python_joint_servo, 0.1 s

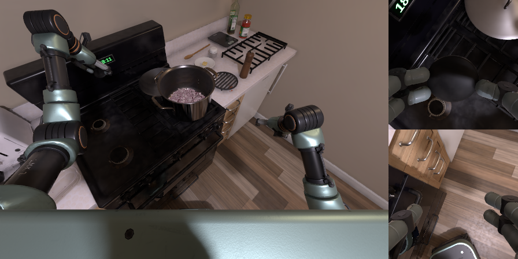R joints 0 26 127 19 -98 129, 478 -324 1038, 45 -8 -89, -39 -91 -12, 73, tips 0 -46 145, 12 45 147, -12 45 147. L joints 51 23 76 20 -104 68, 680 407 1178, 40 2 -91, -24 -96 -12, 48, tips 0 33 132, 12 -33 134, -12 -32 134. Torso joints 834. Base. Head 0 57. Camera 123 0 1582, 54 0 -84, 0 -100 0
right.servo_j([0.005, 0.452, 2.218, 0.325, -1.718, 2.246])
right.gripper.move(0.073)
right.move_thumb(0.000, -0.046, 0.145)
right.move_index(0.012, 0.045, 0.147)
right.move_middle(-0.012, 0.045, 0.147)
left.servo_j([0.894, 0.398, 1.322, 0.347, -1.814, 1.194])
left.gripper.move(0.048)
left.move_thumb(0.000, 0.033, 0.132)
left.move_index(0.012, -0.033, 0.134)
left.move_middle(-0.012, -0.032, 0.134)
torso.move(0.834)
base.move(0.000, 0.000, 0.000)
head.move(0.000, 0.998)

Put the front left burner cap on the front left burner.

right.servo_j([0.004, 0.452, 2.220, 0.324, -1.719, 2.246])
right.gripper.move(0.074)
left.servo_j([0.888, 0.406, 1.317, 0.350, -1.817, 1.197])
left.gripper.move(0.034)
left.move_thumb(0.000, 0.012, 0.121)
left.move_index(0.012, -0.016, 0.127)
left.move_middle(-0.012, -0.016, 0.128)
